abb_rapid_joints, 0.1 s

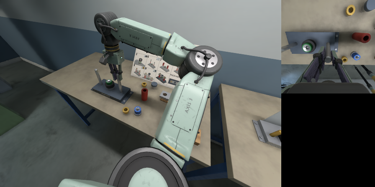R joints 27 115 -75 97 -63 101 -87, 648 214 153, 0 0 -100, -29 -96 0, 18. Torso joints 618. Base. Head 10 46. Camera 236 14 469, 69 12 -72, 17 -99 0
MoveAbsJ [27.2,114.6,-74.6,96.7,-63.3,100.9,-87.4], vmax, fine, tool0;
g_MoveTo 17.5;
Set_torso [618.1];
Set_base [0.0,0.0,0.0];
Set_head [9.8,45.8];

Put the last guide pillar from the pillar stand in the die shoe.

MoveAbsJ [27.2,114.3,-74.9,97.1,-63.6,100.6,-87.3], vmax, fine, tool0;
g_MoveTo 9.5;
Set_base [-0.1,-0.2,0.0];
